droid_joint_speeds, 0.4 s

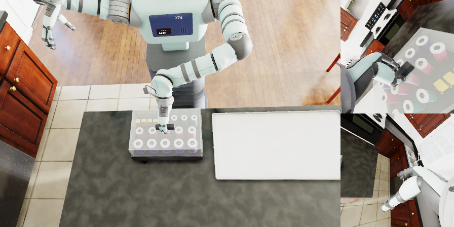R joints 150 100 -93 114 -143 149 -171, 327 -358 466, 0 0 -100, 83 -56 0, 81, tips 13 -10 103, 18 89 104, 3 90 105. L joints 105 30 -92 92 88 -83 115, 524 -36 142, 1 0 -100, -100 2 -1, 13, tips 13 -26 104, 18 -53 105, 4 -52 106. Torso joints 304. Base. Camera 952 82 1046, -47 -9 -88, -2 100 -10

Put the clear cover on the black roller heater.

[0.00, 0.00, 0.00, 0.00, 0.00, -0.01, 0.00, 0.00, 0.000, 0.000, 0.000, 0.000, 0.000, 0.000, 0.000, 0.000, 0.000, -0.01, -0.01, -0.01, -0.01, -0.02, 0.01, 0.00, 0.84, -0.002, 0.032, 0.011, 0.001, -0.016, 0.004, -0.001, -0.019, 0.007, 0.000, 0.000, 0.000, 0.000]
